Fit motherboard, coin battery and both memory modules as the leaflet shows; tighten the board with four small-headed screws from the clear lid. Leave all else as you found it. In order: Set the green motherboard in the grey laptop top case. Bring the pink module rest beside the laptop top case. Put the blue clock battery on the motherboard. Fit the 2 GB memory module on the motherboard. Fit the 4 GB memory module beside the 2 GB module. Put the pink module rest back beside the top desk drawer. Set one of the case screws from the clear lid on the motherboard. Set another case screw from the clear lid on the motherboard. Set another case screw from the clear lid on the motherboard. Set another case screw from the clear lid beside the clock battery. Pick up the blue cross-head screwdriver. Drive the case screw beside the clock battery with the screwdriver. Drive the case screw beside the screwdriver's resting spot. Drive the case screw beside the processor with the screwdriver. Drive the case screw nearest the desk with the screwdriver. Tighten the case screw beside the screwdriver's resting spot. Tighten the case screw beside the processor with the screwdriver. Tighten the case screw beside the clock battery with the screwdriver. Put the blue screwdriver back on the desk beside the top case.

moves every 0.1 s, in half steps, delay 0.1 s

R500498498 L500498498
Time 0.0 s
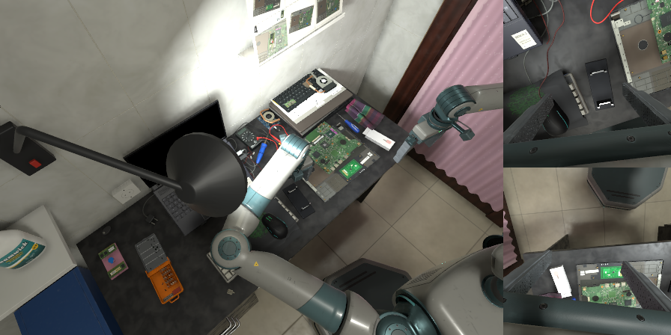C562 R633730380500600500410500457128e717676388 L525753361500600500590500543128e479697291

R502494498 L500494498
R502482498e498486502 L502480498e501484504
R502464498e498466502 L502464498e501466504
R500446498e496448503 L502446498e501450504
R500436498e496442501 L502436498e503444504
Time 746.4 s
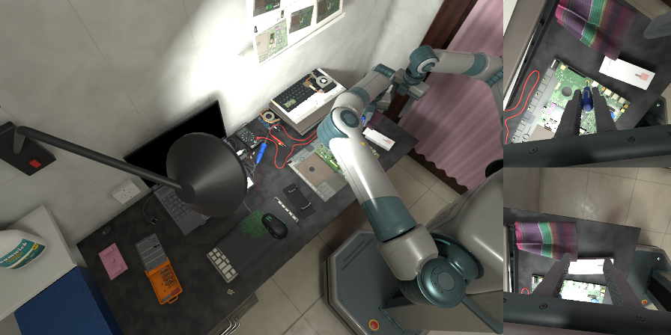C562 R640750443500600500563500422060e721704444 L605758433500600500599500489019e556671366

L497498496500364502500e512482500
L497498496500364500500
L497498496500364500500e516476501
L499498494500364500500
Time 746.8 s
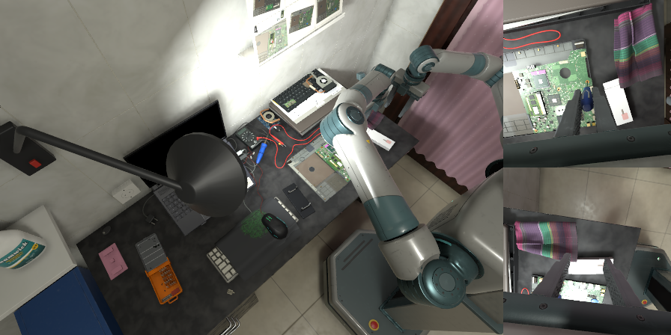C562 R640750443500600500563500422060e721704444 L605758433500600500574500568019e557667366

L499498494500364502500
L499498494500362502500e518478501
L499498494500370500500
L499500496500448500500
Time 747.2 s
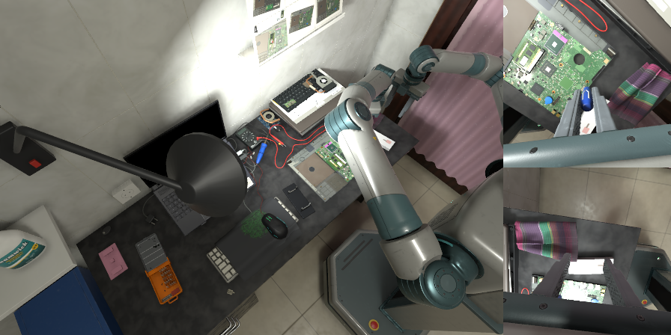C562 R640750443500600500563500422060e721704444 L605758433500600500497500600019e560663366

L500502498500542500500
L502504498500612500500e474566504
L502502498500638500500e458610503
L500502498500642498500e462614502
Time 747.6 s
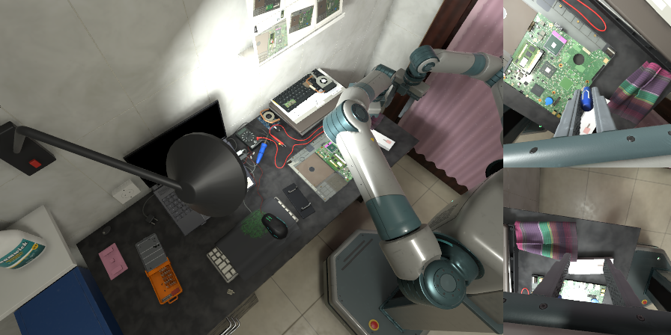C562 R640750443500600500563500422060e721704444 L605758433499600500521500598019e559664366

L498502500500640498500
L498502500500638500500
L502502500500638500500e502520502
L502502500500638500500
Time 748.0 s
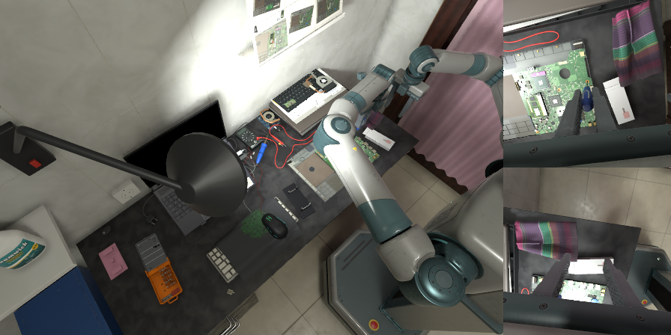C562 R640750443500600500563500422060e721704444 L605758433500600500588500548019e553679366

L502502500500638500500
L502502498500638500500e502516502
L502502498500638498500
L502502498502638498500e500512502
